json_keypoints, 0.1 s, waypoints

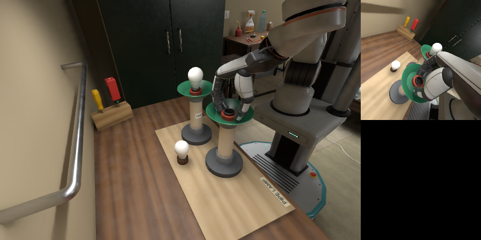R 528 40 245, 1 0 -100, -3 -100 0, 39, tips 21 37 176, 34 98 178, 9 97 178, -14 61 79, -31 60 72. Base. Camera 889 346 555, -42 -69 -59, -83 55 -6
{"arm": {"points": [526.8, 40.1, 365.0, 529.3, 70.0, 245.1, 527.5, 10.7, 244.9], "thumb": [20.7, 36.5, 176.5], "index": [33.8, 97.6, 178.4], "middle": [9.0, 96.9, 177.7], "ring": [-14.2, 60.7, 79.3], "little": [-31.2, 59.6, 72.0]}, "base": [0.0, 0.0, 0.000]}

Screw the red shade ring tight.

{"arm": {"points": [529.4, 41.4, 365.3, 543.5, 58.5, 245.3, 514.8, 23.9, 245.4], "thumb": [22.1, 53.4, 172.5], "index": [32.8, 87.0, 176.2], "middle": [8.6, 88.2, 175.6], "ring": [-14.4, 61.0, 78.7], "little": [-30.3, 59.1, 72.5]}, "base": [0.4, 0.9, 0.000]}
